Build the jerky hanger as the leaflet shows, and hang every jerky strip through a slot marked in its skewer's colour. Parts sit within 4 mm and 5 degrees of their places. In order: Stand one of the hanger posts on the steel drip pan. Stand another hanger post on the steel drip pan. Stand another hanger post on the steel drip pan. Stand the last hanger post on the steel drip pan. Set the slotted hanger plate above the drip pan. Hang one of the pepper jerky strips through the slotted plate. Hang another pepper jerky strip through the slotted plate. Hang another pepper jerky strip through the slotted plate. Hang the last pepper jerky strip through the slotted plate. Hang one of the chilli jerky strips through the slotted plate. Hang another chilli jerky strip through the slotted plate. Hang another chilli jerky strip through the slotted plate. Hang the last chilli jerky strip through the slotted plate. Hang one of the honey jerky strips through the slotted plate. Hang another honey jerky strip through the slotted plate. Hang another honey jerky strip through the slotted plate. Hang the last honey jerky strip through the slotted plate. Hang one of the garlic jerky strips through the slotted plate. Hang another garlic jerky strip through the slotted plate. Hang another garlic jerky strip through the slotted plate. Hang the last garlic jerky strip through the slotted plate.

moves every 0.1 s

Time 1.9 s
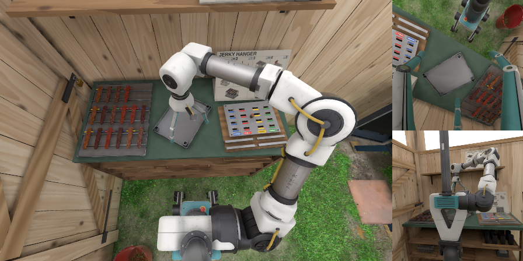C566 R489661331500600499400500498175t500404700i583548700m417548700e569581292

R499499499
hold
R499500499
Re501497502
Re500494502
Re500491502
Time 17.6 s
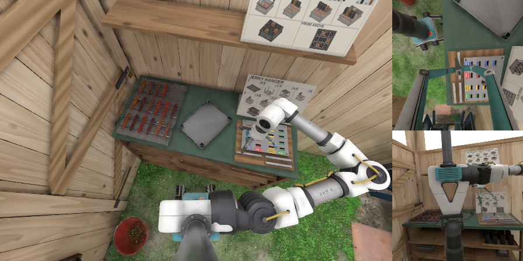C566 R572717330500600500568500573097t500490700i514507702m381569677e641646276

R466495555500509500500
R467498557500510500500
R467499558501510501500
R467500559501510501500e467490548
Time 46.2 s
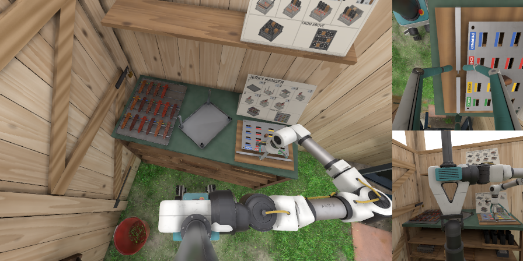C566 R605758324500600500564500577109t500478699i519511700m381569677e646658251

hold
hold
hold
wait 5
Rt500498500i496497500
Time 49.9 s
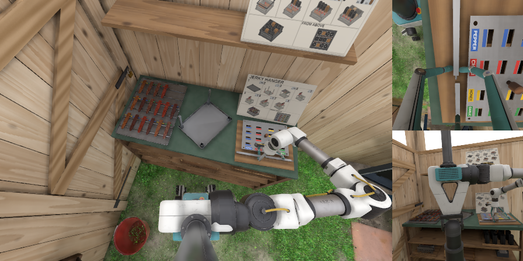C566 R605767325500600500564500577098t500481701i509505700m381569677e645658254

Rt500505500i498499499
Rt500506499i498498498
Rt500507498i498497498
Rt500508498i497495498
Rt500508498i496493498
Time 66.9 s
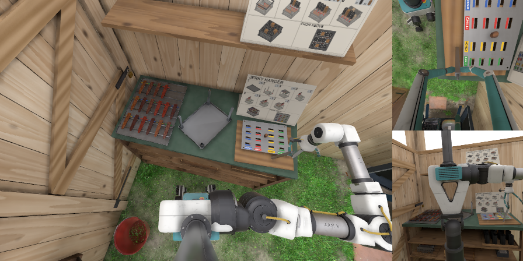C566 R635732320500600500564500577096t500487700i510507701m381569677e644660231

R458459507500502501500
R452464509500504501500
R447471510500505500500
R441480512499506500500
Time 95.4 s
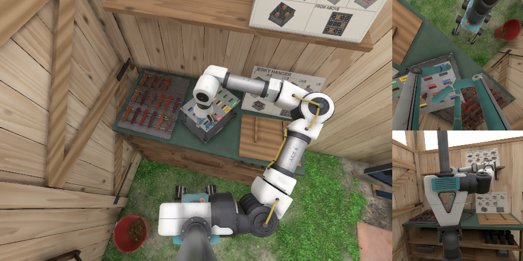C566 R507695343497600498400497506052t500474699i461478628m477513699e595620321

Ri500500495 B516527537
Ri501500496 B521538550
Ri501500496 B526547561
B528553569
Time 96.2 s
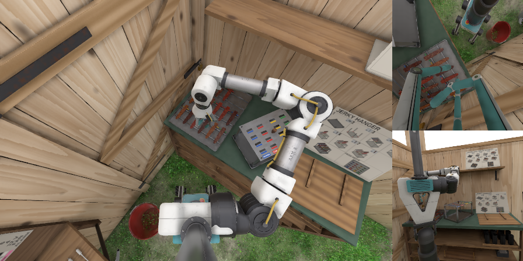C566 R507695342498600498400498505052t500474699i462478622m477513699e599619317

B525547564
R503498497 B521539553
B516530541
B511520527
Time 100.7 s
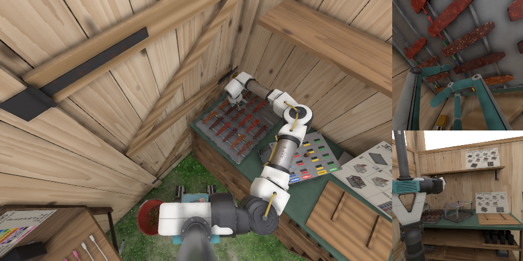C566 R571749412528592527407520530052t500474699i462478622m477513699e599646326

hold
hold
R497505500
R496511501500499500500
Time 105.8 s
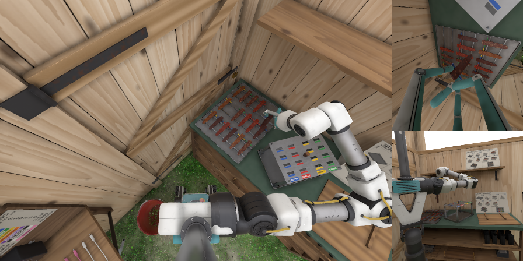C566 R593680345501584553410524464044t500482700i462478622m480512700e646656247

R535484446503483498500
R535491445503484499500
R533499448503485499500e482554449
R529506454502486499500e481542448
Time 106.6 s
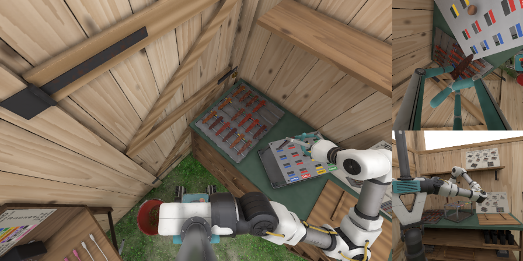C566 R611681318486581557425529440044t500482700i462478622m480512700e637684216

R501507497
hold
hold
R498499500
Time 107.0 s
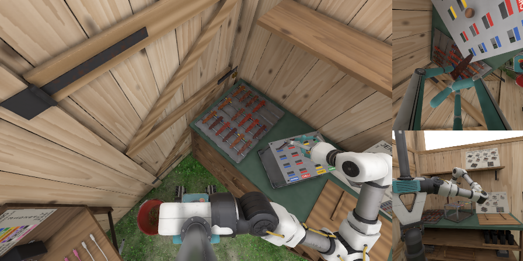C566 R612684317486581556425529440044t500482700i462478622m480512700e635685213

R498499500
R498499500500499500500
hold
hold
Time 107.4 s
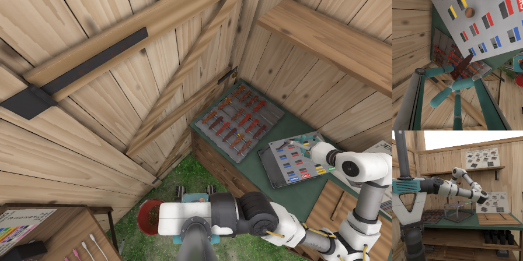C566 R612684317486581556426529440044t500482700i462478622m480512700e635685213

hold
hold
hold
hold
R498499501
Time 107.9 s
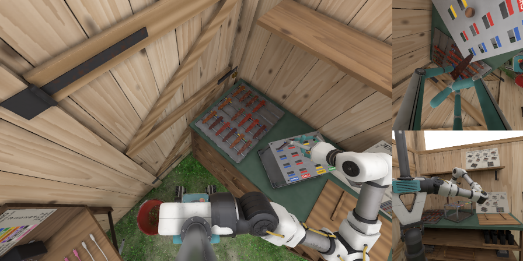C566 R612684317486581556426529439044t500482700i462478622m480512700e635685213

hold
hold
hold
hold
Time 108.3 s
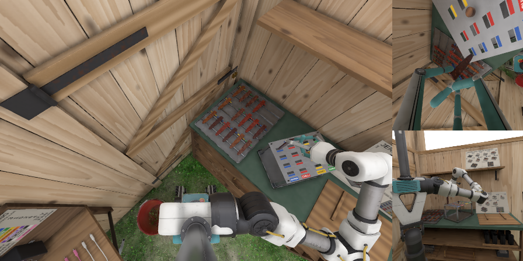C566 R612684317486581556426529439044t500482700i462478622m480512700e636685213

R500500500
R501501500500499500500
R503502500500498500500
R504502500500496500500
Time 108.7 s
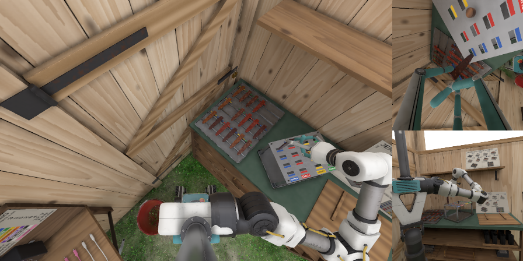C566 R612684317485581556426529439044t500482700i462478622m480512700e635685213

R504503501
R503504502500497500500
R500505503
R499506503
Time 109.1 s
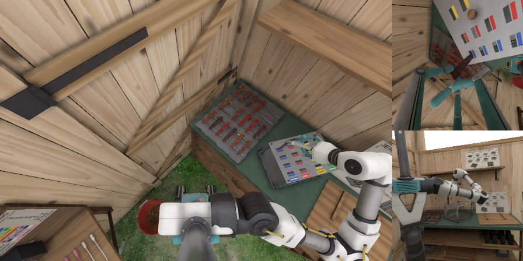C566 R614686318483581555429529436044t500482700i462478622m480512700e635686212

R498507502
R498508501
hold
hold
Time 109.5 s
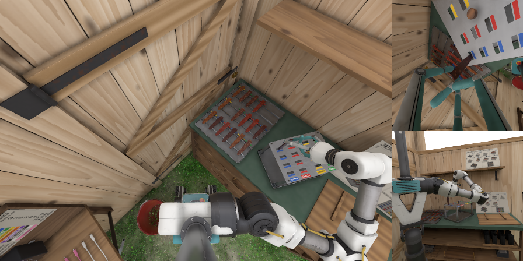C566 R613689319483581555429529436044t500482700i462478622m480512700e634687211

hold
hold
R499507500499500500500e497507498
R498515501497500499500
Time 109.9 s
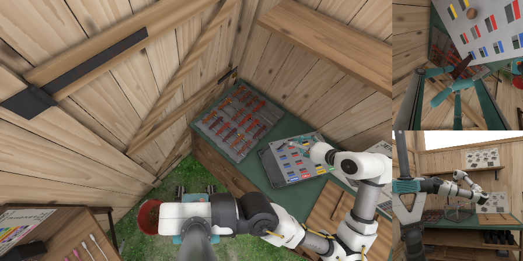C566 R613689319483582555429529436044t500482700i462478622m480512700e634687211

R497523501494500498500
R497527502490500496500
R496531503487500495500e508486508
R497533503485500495500e511482512
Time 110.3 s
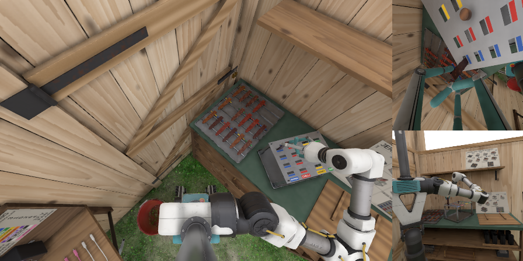C566 R613699319486587547430525433044t500482700i462478622m480512700e635685212

R497533502488500496500e507487508
R498531500491500497500e503493502
R498526499e498501496
R499521498e495506493
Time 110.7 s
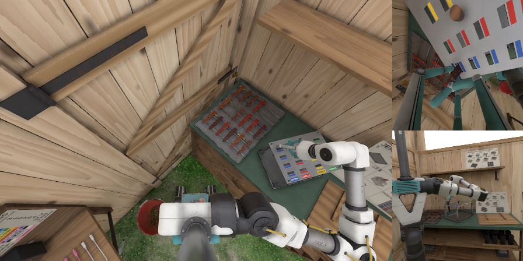C566 R613710318489593536431519431044t500482700i462478622m480512700e637681214

R499513499e495506493
Re497503495
hold
hold
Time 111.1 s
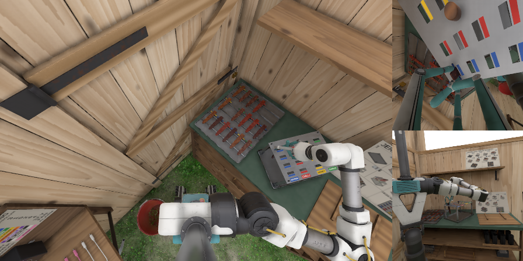C566 R613713318489593536431519430044t500482700i462478622m480512700e636682212

hold
hold
Rt500499499m498501500
hold
Rt500499500m498501500
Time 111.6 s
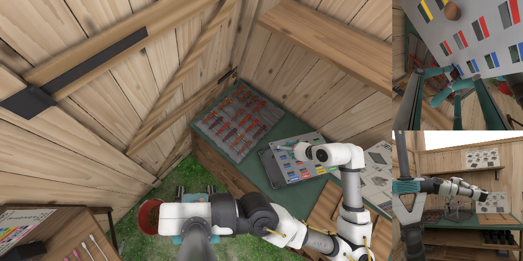C566 R613713318489593536431519431046t500480699i462478622m478513700e636682212

Rt500497500
hold
Rt500497500
Rt500496500m500500499
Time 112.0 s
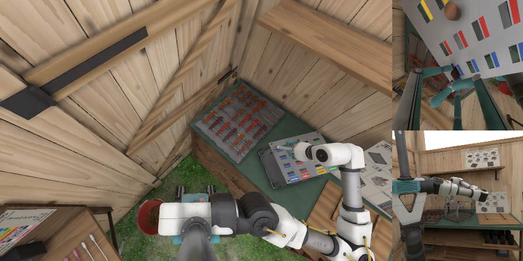C566 R613713318489593536431519431049t500477699i462478622m477513700e636682212

Rm499500499
hold
Rt500499501
hold
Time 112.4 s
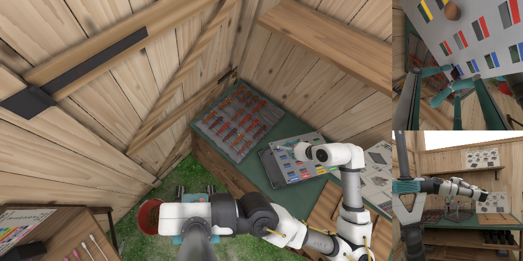C566 R613713318489593536431519431052t500474699i462478622m477513700e636682212

hold
hold
hold
R499496499
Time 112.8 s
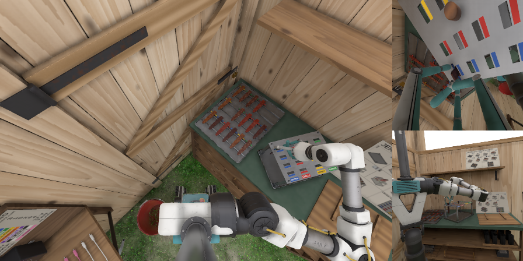C566 R613713318489593536431519431052t500473700i462478622m477513700e636682212

R499491500
R498484502500503500500
R498477506500506500500
R497473514500510500500e510487522
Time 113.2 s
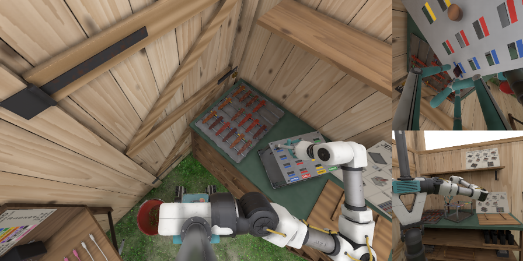C566 R613710319490593536430519432052t500473700i462478622m477513699e638680214

R497472522500514500500e513482529
R497477532500518500500e515477535
R496485538500521499500e515472538
R496496542501523499500e512471539
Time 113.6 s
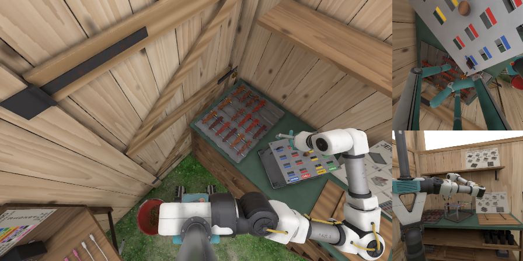C566 R613702328497593537417519447052t500473700i462478622m477513699e643672226

R495506544501524499500e510471539
R494516544501525500500
R494524543501525500500
R494532541502525500500
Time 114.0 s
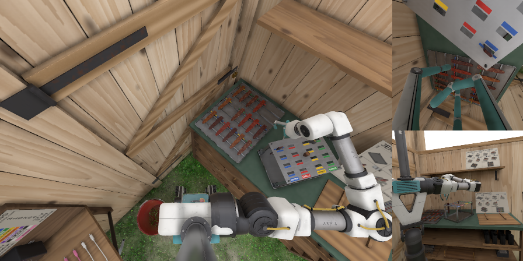C566 R612706343509593537406520472052t500473700i462478622m477513699e646661241

R493539539502524500500
R493545538502524500500
R493549537501524500500
R494552535501523500500
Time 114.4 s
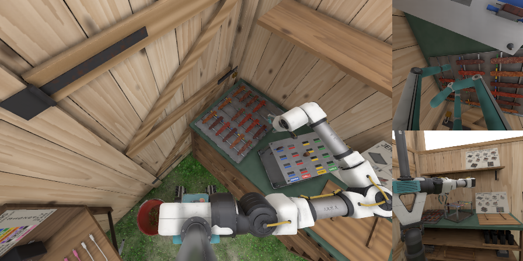C566 R611718355518592534402520497052t500473700i462478622m477513699e645652257

R496553532501521500500e488484552
R498552527501518500500
R500548522501515500500
R502542516501511500500
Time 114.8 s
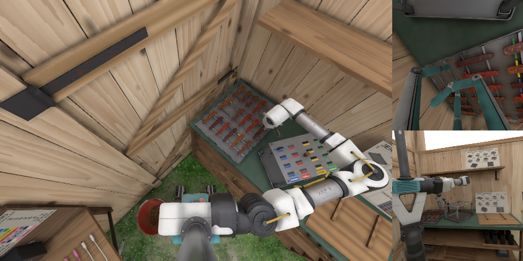C566 R611739366526592528405520522052t500473700i462478622m477513699e641648274

R502534511501508500500
R502522506
R501513503501502500500
R500505500501501500500
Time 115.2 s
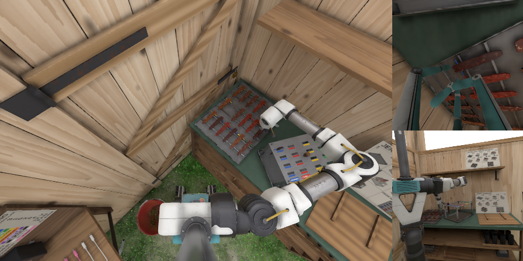C566 R613749369528592527407520529052t500473700i462478622m477513699e639649280

R499502499
hold
R499499499
hold
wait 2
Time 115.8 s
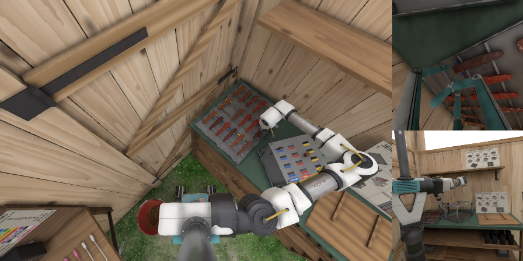C566 R613749369528592527407520530052t500473700i462478622m477513699e638649280

hold
hold
R499498498
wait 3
R500505500
R500512501
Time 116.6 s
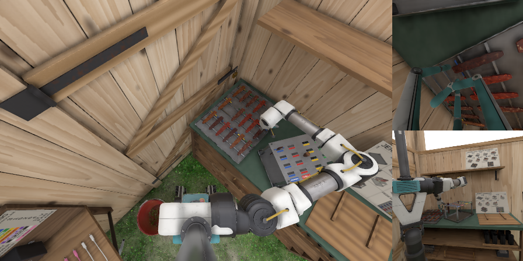C566 R613750369528592527407520530052t500473700i462478622m477513699e639649280

R500516501
R499515501
R499510500
R499506499
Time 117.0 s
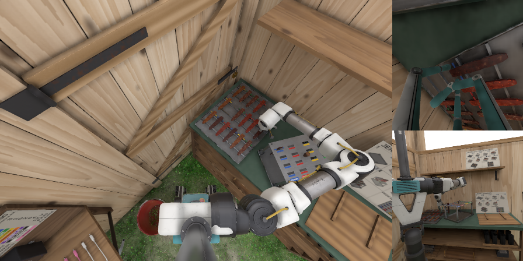C566 R613755369528592527407520530052t500473700i462478622m477513699e638651282

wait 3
Rt500502500m501499500
hold
Rt500502500
Rt500502500m502500500
Rt500502500
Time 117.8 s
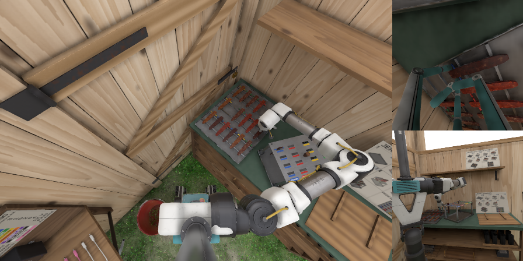C566 R613756369528592527407520530049t500477700i462478622m478513699e638651282

Rt500502500m501499500
Rt500502500m501499501
Rt500502500
Rt500503500m502499500
Rm503498500
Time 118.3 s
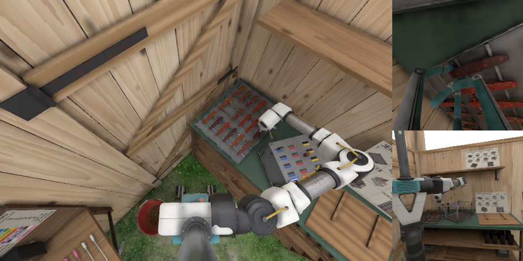C566 R613756369528592527407520530046t500479700i462478622m480512700e638651282

Rt500503499m503498499
Rt500504499m503498499
Rm503497499
hold
R498497499
R498494498
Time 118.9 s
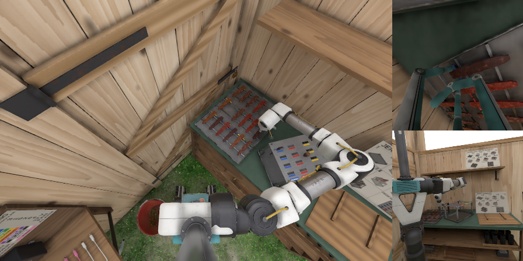C566 R613756369528592527407520530045t500481700i462478622m480512700e638651282

R496487497500499500500
R495477495
R491465492501498500500
R487455488501497500500
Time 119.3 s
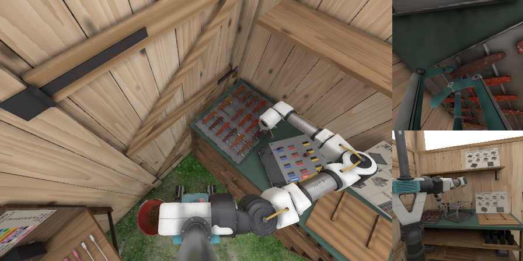C566 R612750368528592528406520529045t500481700i462478622m480512700e639650280

R484446484501496500500
R481441480501495500500
R481437477501493499500
R482436474502490499500
